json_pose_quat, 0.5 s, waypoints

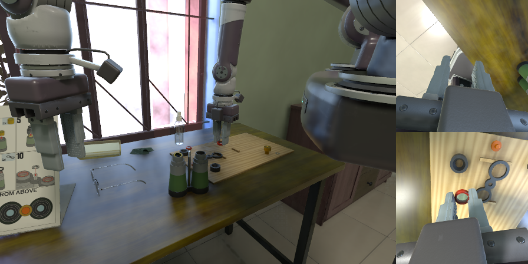R 393 -187 110, -1 -1 -100, 99 -11 0, 22. L 466 292 226, 0 0 -100, 25 -97 0, 36. Base. Camera 133 481 382, 44 -84 -33, -88 -47 3
{"right": {"position": [0.393, -0.187, 0.110], "rotation": [0.002, 0.745, 0.667, -0.005], "gripper": 0.022}, "left": {"position": [0.466, 0.292, 0.226], "rotation": [0.002, 0.992, 0.128, -0.001], "gripper": 0.036}, "base": [0.000, 0.000, 0.000]}

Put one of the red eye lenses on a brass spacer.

{"right": {"position": [0.431, -0.037, 0.160], "rotation": [0.000, 0.806, 0.592, -0.004], "gripper": 0.000}, "left": {"position": [0.466, 0.293, 0.226]}}
